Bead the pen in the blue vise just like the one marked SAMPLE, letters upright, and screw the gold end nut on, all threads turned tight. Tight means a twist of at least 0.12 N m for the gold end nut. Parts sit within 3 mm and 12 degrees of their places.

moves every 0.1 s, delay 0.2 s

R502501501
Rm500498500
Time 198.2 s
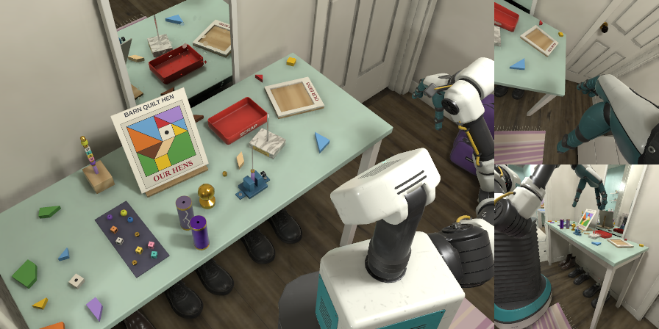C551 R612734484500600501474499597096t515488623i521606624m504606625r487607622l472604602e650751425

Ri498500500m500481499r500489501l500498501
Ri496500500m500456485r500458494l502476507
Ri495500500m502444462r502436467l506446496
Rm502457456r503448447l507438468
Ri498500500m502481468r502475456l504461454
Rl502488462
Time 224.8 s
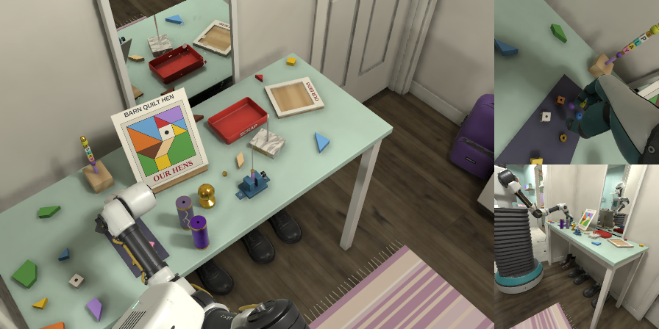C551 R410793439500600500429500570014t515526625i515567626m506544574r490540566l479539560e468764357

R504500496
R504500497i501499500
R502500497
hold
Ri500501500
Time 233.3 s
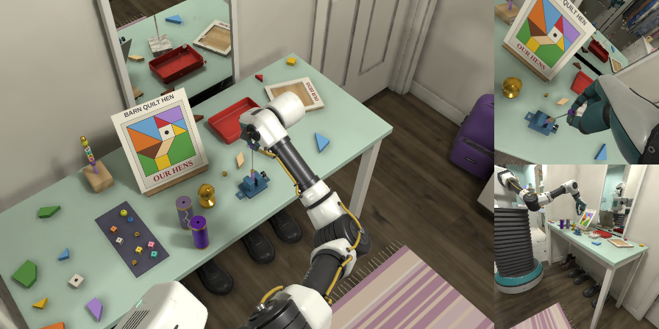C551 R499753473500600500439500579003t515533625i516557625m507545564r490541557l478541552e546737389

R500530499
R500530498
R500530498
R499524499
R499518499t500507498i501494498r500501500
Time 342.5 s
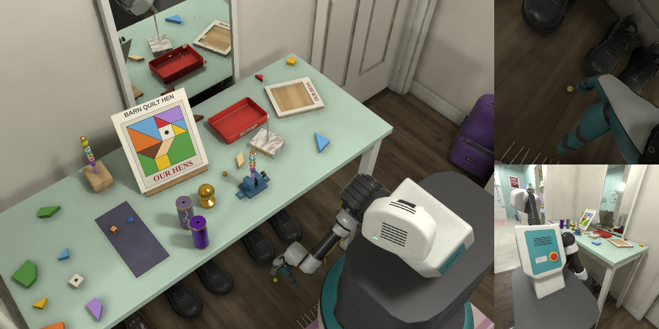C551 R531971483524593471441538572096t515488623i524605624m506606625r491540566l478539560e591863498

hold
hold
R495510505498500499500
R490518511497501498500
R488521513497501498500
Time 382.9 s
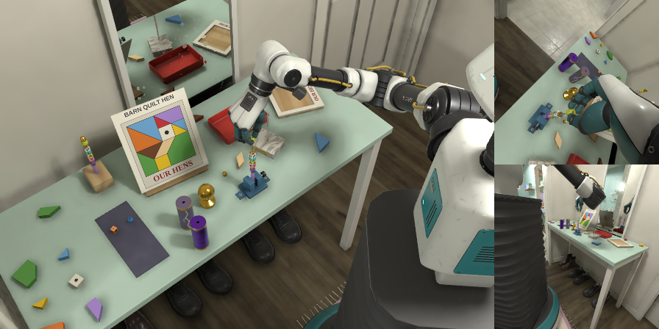C551 R498744472504599510429510430005t515535624i524556625m507555625r490543556l478542551e587724494

R503503502
R503505502
R503507502
R503507502
R503507502t501508497i499497499m499494497r500500499
R503507502
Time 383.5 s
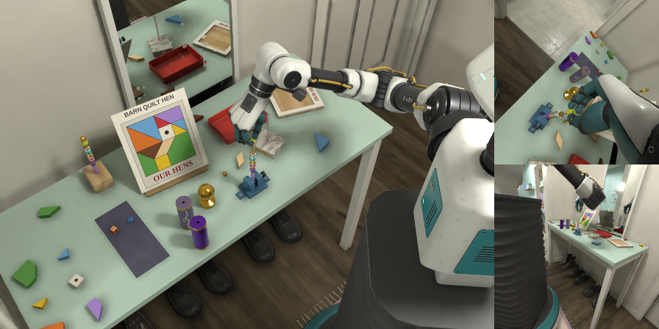C551 R498747472504599510429510430005t515535624i524556625m507555625r490543556l478542551e587725493

R503507502
R503507502
R503507502
R503507502
R503506502
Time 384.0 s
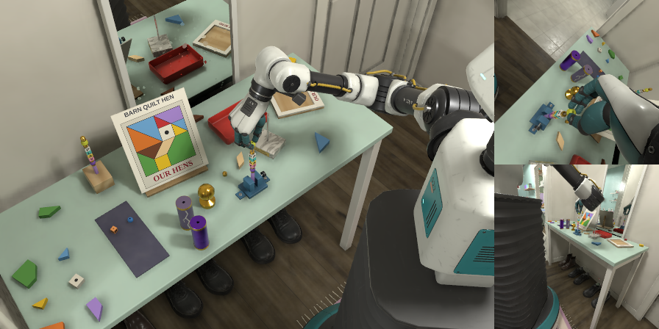C551 R498750472505599510429510430005t516535624i523556625m506555625r490543556l478542551e588727492

R503504502
hold
hold
R503504502
R503507502
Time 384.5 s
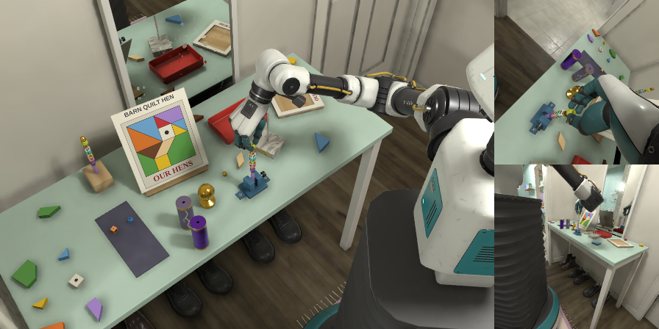C551 R498751472504599510429510430005t516535624i523556625m506555625r490543556l478542551e588728492

R503509502t499508498
R503508502t499506498i500497499m500496498
Rt500502500i500499500m500499500
Rt501499500i500501500m500501500
Rt501497500i500503500m500503500
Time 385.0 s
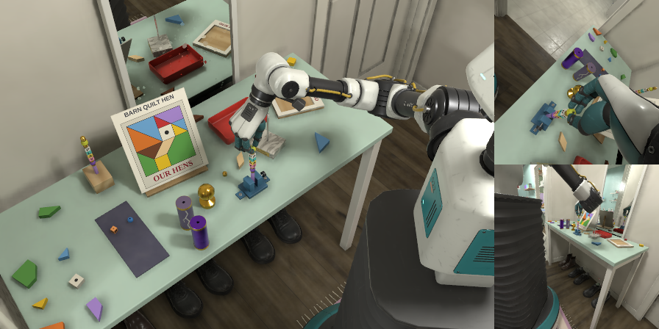C551 R499754472505599510429510430007t515534624i524557626m506556626r490543556l478542551e589729490

Rt500495500i500505500m500505500
Rt500490500i500512500m500513500r500498504l501498503
Rt499494500i500509500m500510500r500499504l500499503
Rr500498507l500499504
Ri500501500l500499502
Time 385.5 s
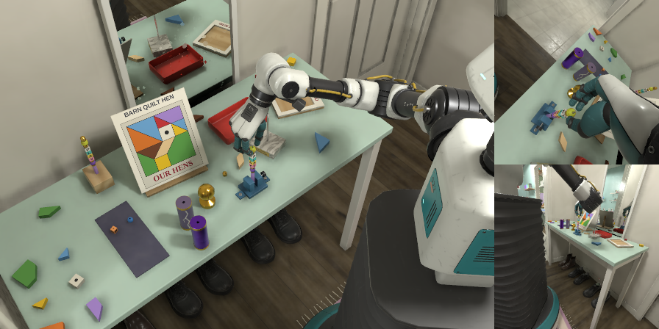C551 R499754472505599510429510430025t516526624i524567626m506567626r490541559l478541553e589729491

Rr500500504l501498504
R502500502r500500502
R503492502r500500502l501499503
R503483502r500500502
R503480502r500500502l500500502
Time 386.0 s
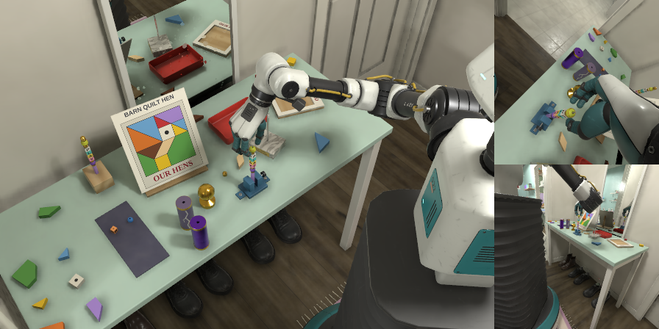C551 R499751472504599510429510430027t515526624i524568626m506568626r490541565l479539558e589729491

R503484502
R503490502
hold
hold
hold
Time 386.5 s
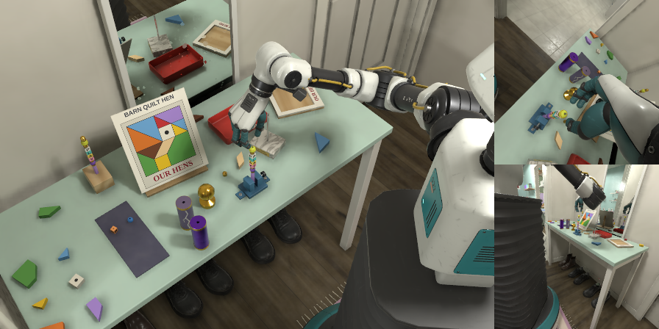C551 R498745472504599510429510430027t515526624i524568626m506568626r490541566l478539560e587724494

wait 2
Rt500496501i500506501m500496498
Rt499484502i497518502m499483486
Rt500472501i497528501m499476468
Rt500468499i494529498m500481457
Rt501476497i494521496m501492465
Rm501498483
Rm501499494
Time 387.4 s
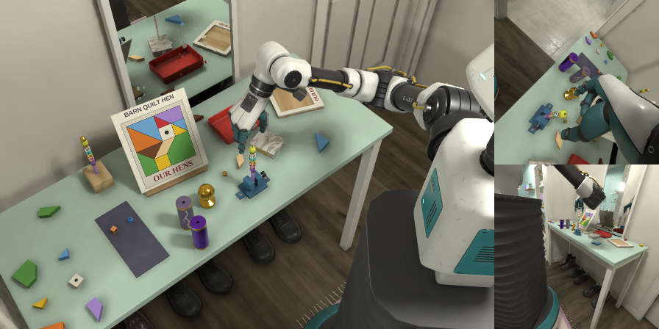C551 R498745472504599510429510430060t515496625i519599626m505543587r490541566l478539560e587725494

Ri499501500m500500497
R502501503t500507501i499496501
R490501510497496501500t499517501i499489501
R476503519495491502500i499484501
R466510524493487502500t500513500i500486500
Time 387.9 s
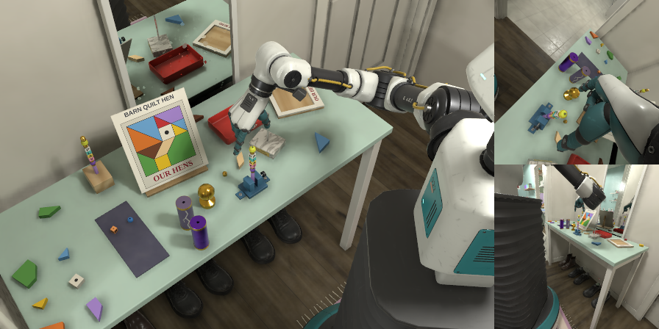C551 R497745473504600509430509429061t515495624i515601625m506543575r490541566l478539560e585725493

R465520523493484502500t500514500i500487500
R472534518495484501500t500515500i500487500
R481546513498485501500t500515500i500487500
R490554508500487501500t500511500i500488500
R494556506500488501500t500508500i500488500
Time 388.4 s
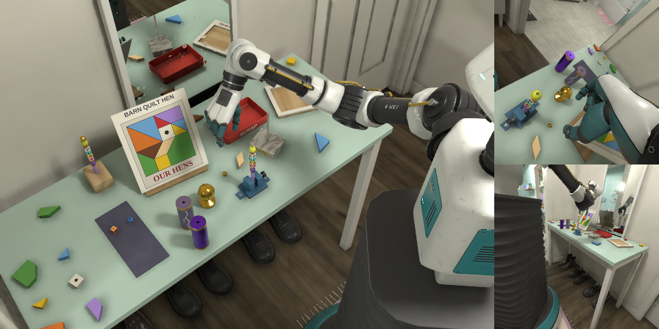C551 R480761483501600499453499412024t515520624i515576625m506543574r490541566l478539560e563729480

R496555505501489501500t500498500i500498500
R496553505501491501500t501504499i501494499m500500498r500500498l500501498
R499546503501494500500t500503500i500496500m500501500r500499500l501500500
R500535502501497500500t500503500i499496500
R501520502t500498500i499502500r500500501l500500501
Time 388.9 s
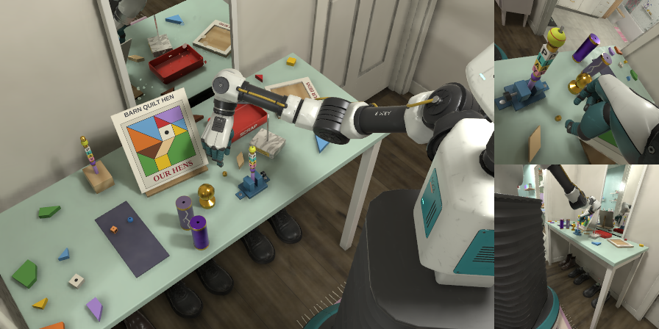C551 R478785484501600499467499406014t515526624i516567625m506543573r490540565l479539559e551728470

Rt500504499i500496499m500500499r500500499l500500499
Rt500501500i500499500m500500501r500501500l500501500
Rt501506499i501494499m500500499r500500499l500500499
R501502501t501507498i501492498m500500497r500500497l500500497
R501510500t501507498i501493498l501500497
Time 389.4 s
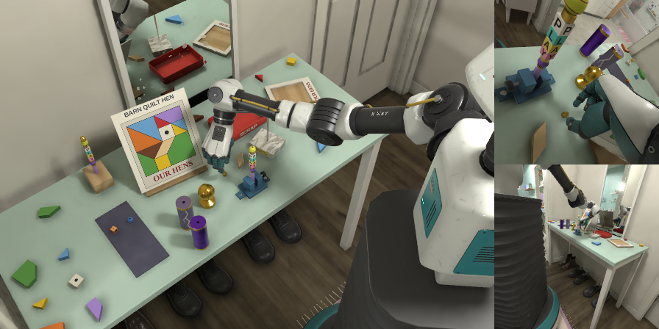C551 R478790485500600500468500405009t515529623i516564625m506544573r490540566l479539559e548727469

R500520500t500504499i500496499m500500497r500500497
R501523500t499494502i499506502m500500503r500500503l500500503
R501517500m500500502r500500502l500500502
R501510501i499506502m500500502
R501504501m500500502r500500501l500500501
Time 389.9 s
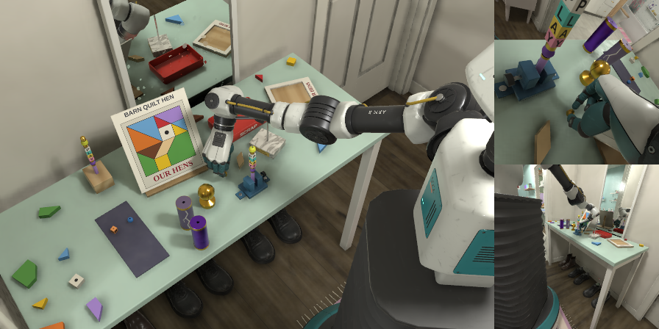C551 R478797484501600499468500405008t515530624i516563625m506544573r490540565l479539559e543722467

hold
Rt500504500i500497500
Rt500505500i500496500
Rt500505500i500495500
Rt500504500i501494500
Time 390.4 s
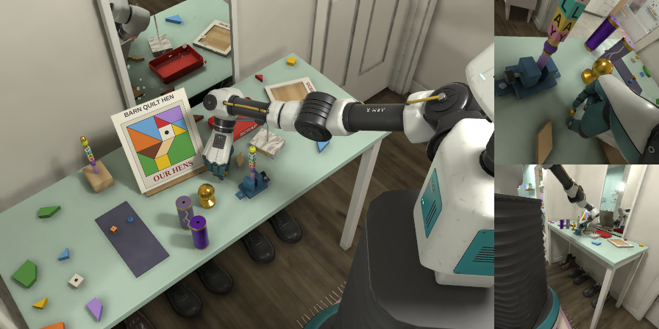C551 R478798484500600499468500405008t515531624i515564626m506543574r490540566l479539560e541719467

Rt500504500i501494500
Ri501494500
Rt500500499i500496499
Rt500504498i501493497m500500498r500500499l500500499
Rt500507498i501491497m500500497r500500497l501500497
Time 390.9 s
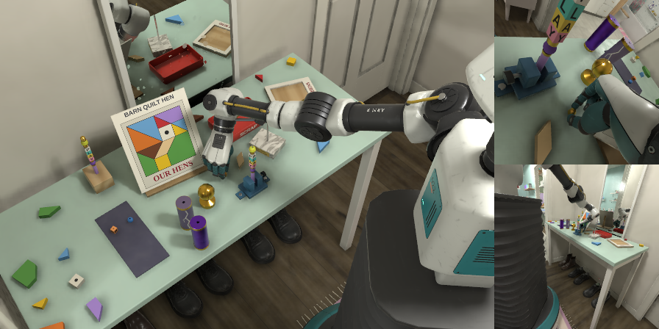C551 R477797484500600499468499405003t515534624i516560627m506543574r490540566l479539560e541719467

Ri501493498
Rt501508498m500500497r500500497
Rm500500497r500500497l500500498
Rm500500497l500500498
Rt501506498m500500497r500500497l500500498
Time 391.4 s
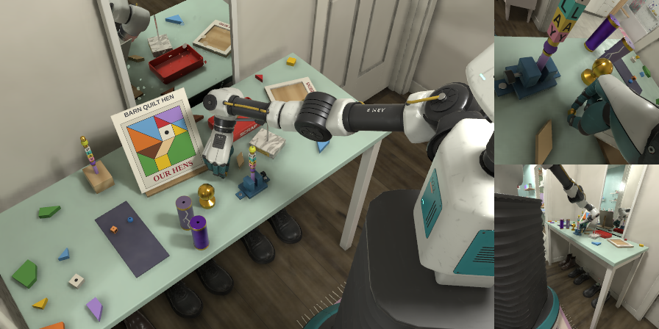C551 R478798485500600500468500405002t515534624i516558626m506544570r490540562l479539556e541719467

R502495501m500500497l500501498
R502486501
R502479500t501507498m500500497r499501498l500501498
R503473500500503501500
R504467499500506500500
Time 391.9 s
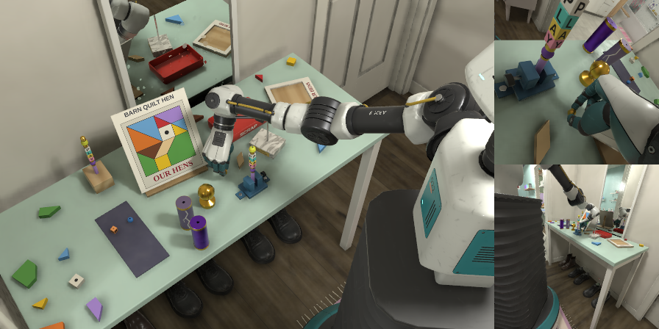C551 R478793485500600500468500405002t515534624i516558626m506544566r490540559l479540553e547726468

R506462498499507500500r500502499l500501499
R506456498499509500500
R507453498499510500500
R508450498499511500500
R509450497499512500500
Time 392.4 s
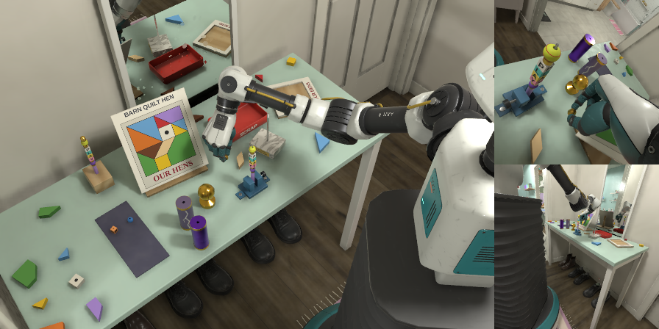C551 R480769483500600500453500412002t515534624i516558626m506544565r490542557l478541552e561732476

R515453494500513500500
R522457491500515500500
R532468486499516500500
R538479483499515500500
R536490484499512500500
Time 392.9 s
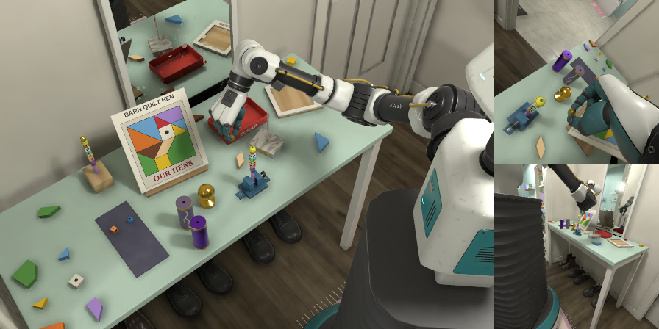C551 R488748478500600501435501424002t515534624i516558626m506544565r490542557l478541552e578727489

R527497489499508500500
R516501495499505500500
hold
hold
hold
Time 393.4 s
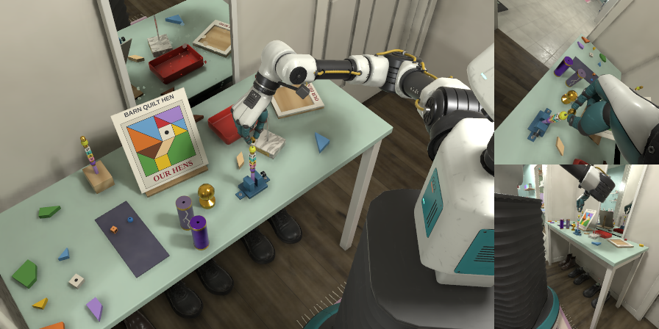C551 R499746472500600501425500433002t515534624i516558626m506544565r490542557l478541552e595715500

hold
R504503503
R504506503
R503507502
R503507502
R503507502
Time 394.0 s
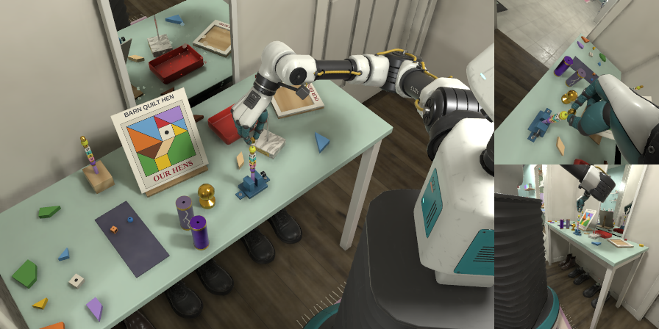C551 R499747473500600500425500433002t515534624i516558626m506544565r490542557l478541552e595716500

R503507502
R503507502
R504507502
R504507502
hold
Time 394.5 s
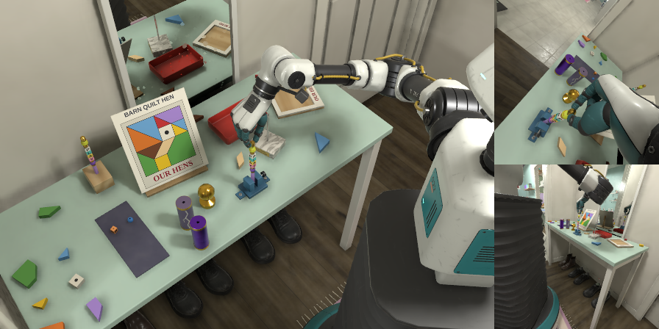C551 R499750473500600500425500433002t515534624i516558626m506544565r490542557l478541552e595719498

R503503502
hold
hold
Ri501493498m500500501
Rt500499499i500500499m500500502r500500501l500500501
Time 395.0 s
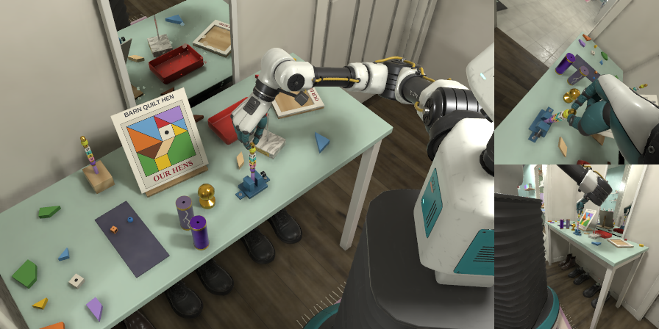C551 R498751473500600500425500433002t515534624i516558626m506544566r490542557l478541552e595720498

Rt500495500i500505500m500500503r500499502l500499502
Rt497496500i503504500r500499503
Rt493499500i507502500m500500502l501499502
Rt489503500i510497500m500500502r500500502l501500502
Rt490506500i510495500m500500502r500500502
Rt495506500i505494500m500500502
Rt502508500i499493499l500500501
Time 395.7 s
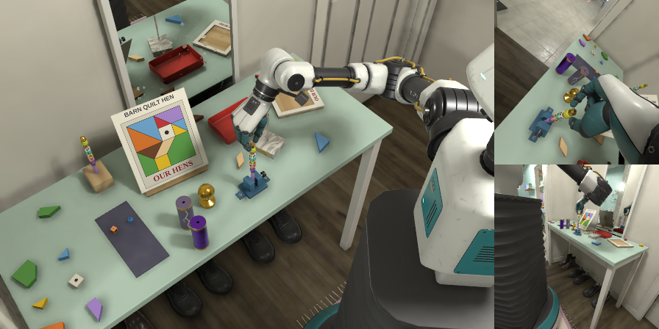C551 R499751473500600500425500433005t506532624i524560626m506544569r490541561l479540555e595720498

Rt506509499i495491498m500500501r500500501
Rt507508499i495491498m500500501l500500501
Rt507504500i497495499r500500501
Rt507504499i497495498
Rt508504499i497495498
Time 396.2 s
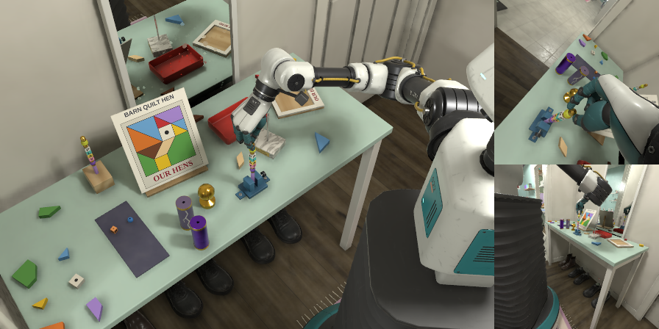C551 R499751473500600500425500433000t506539624i525554626m506544571r490541562l478540556e595720498

Rt508504498i496495497
Rt509505498i496495497m500500501
Rt509505498i495494497r500500501
Rt509506498
Rt508507498
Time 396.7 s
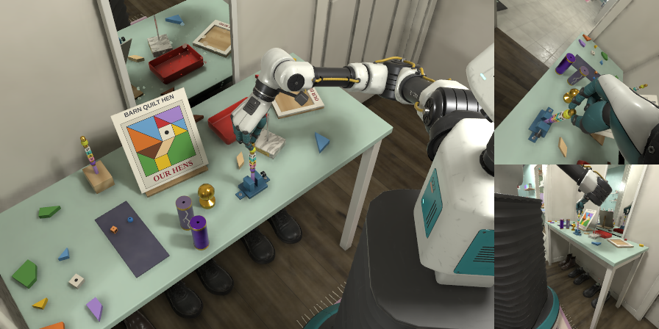C551 R498751473500600500425500433000t509536624i520557626m506544572r490541563l478540556e595720498

Ri500492498l500500501
Rt504498500i499502500
Rt503495500i499505500
Rt501495500
Rt495498500i504502500
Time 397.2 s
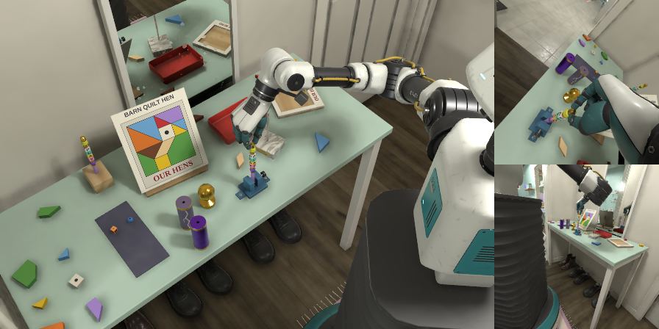C551 R498751473500600500425500433003t515533624i516559626m506544572r490541564l478540557e595720498

Rt489502500i509499500
Rt487505500i511495500
Rt492507500i508494500
Rt499507499i502493499
Rt505509499i497492498
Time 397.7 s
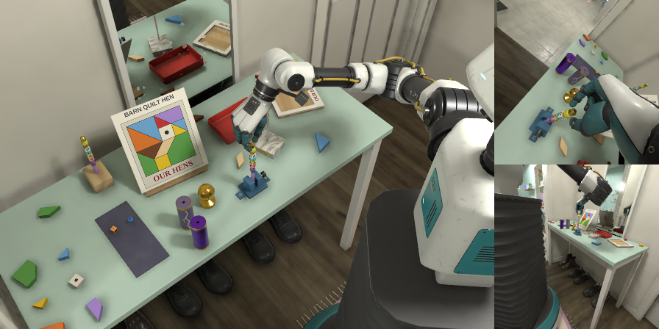C551 R499751473500600500425500433004t504533624i526559626m506544572r490541564l478540557e595720498

Rt507509499i495491498
Rt507505500i496494499
hold
Rt507504499i497495498
Rt508504498i496495497
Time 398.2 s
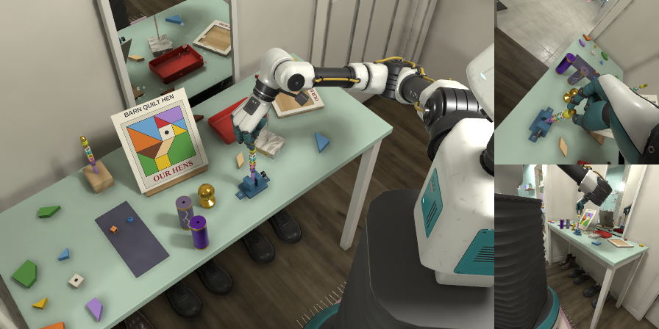C551 R499751473500600500425500433000t506538624i524554626m506544572r490541564l478540557e595720498

Rt509505498i496495497
Rt509505498i496495497
Rt509506498i497493498
Rt508507498i497493498
Rt508508498
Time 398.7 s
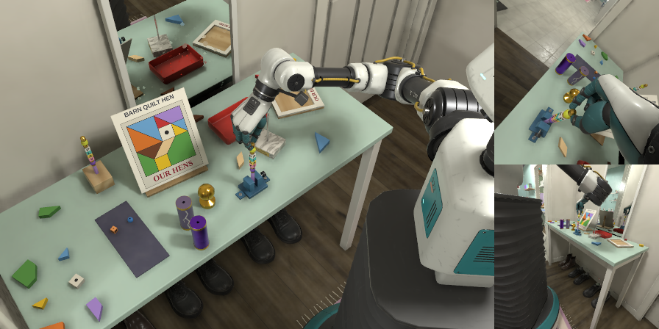C551 R498751473500600500425500433000t510535624i519557626m506544572r490541564l478540557e595720498

Rt504499500i499501500
Rt503496500i499504500
Rt502495499i500505499
Rt498497499i503503499
Rt492500500i508500500
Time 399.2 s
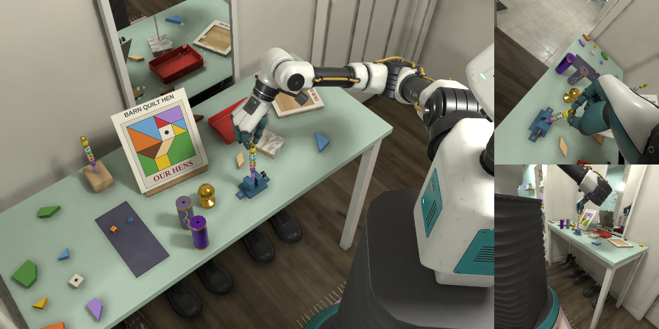C551 R499751473500600500425500433006t516531624i515561626m506544572r490541564l478540557e595720498

Rt488504500i511496500
Rt489506500i510494500
Rt495507500i504494500
Rt502508500i498492499
Rt507509499i495491498
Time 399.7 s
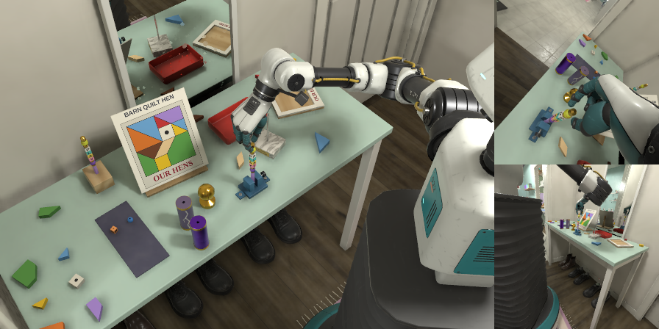C551 R499751473500600500425500433002t503534624i528558626m506544572r490541564l478540557e595720498

Rt508506499i495493498
Rt507504499
Rt507504499
Rt508504499i497495498
Rt508504499i496495498
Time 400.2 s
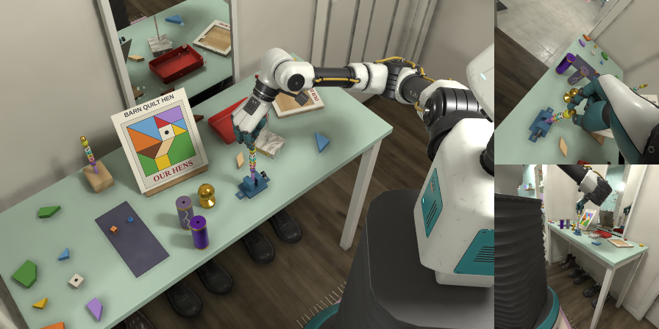C551 R498751473500600500425500433000t506538624i524554626m506544572r490541564l478540557e595720498

Rt509505498i495495497
Rt509506498
Rt509507497i497493497
hold
Rt504499500i498500500
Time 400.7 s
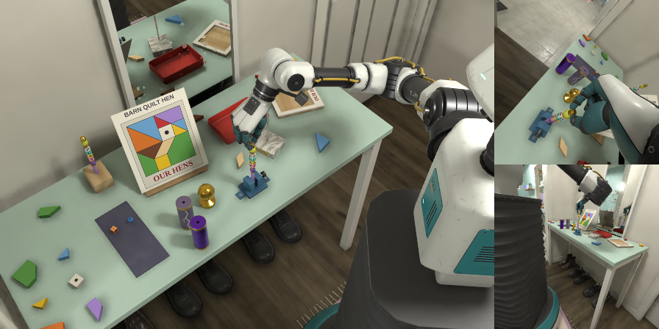C551 R498751473500600500425500433001t511535624i518558626m506544572r490541564l478540557e595720498

Rt503497500i499503500
Rt502495500i499505500
Rt499497500i501504500
Rt493499500i505501500
Rt489503500i510497500
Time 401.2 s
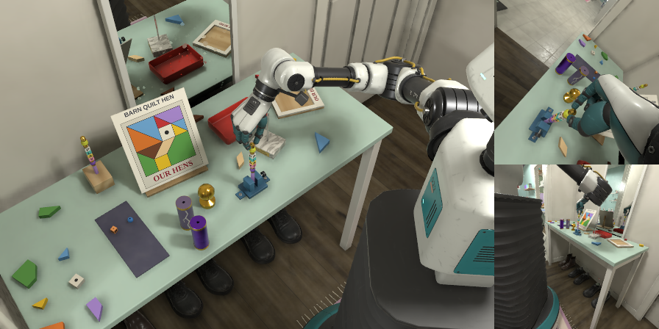C551 R499751473500600500425500433007t516531624i515561626m506544572r490541564l478540557e595720498

Rt488506500i511494500
Rt493507500i507494500
Rt500507500i501493499
Rt506508499i496491498
Rt508508499i495491498
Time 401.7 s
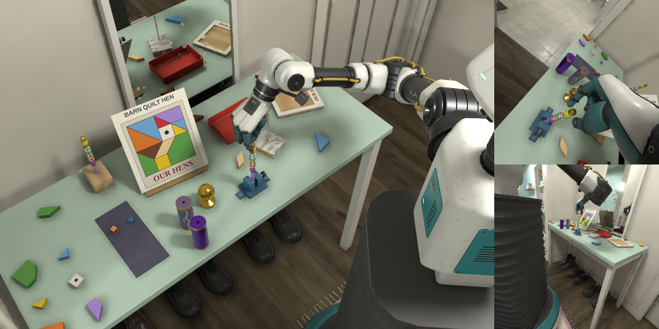C551 R499751473500600500425500433000t503536624i528557626m506544572r490541564l478540557e595720498

Rt507504499i496495498
Rt507504499
Rt508504499i497496498
Ri496496498
Rt508505498
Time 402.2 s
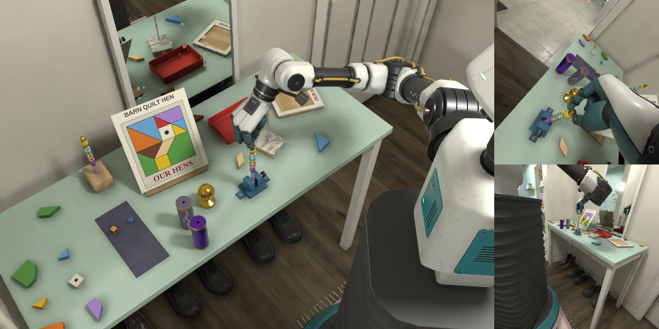C551 R498751473500600500425500433000t507538624i524554626m506544572r490541564l478540557e595720498

Rt509506498i496494498
Rt509506497i496493497
hold
Rt507508497i499492497
Rt503498500i499502500
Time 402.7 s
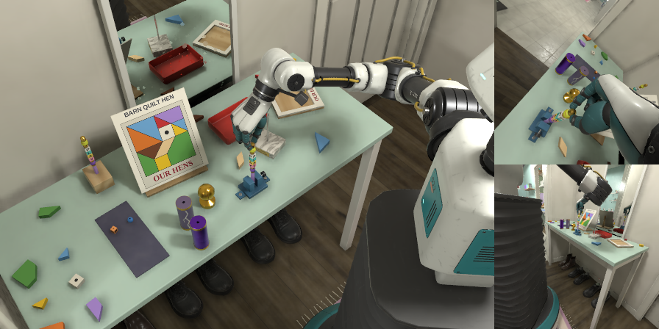C551 R498751473500600500425500433001t512534624i517558626m506544572r490541564l478540557e595720498

Rt502496500i499505500
Rt501495500
Rt496497500i503503500
Rt491501500i509499500
Rt488505500i512496500
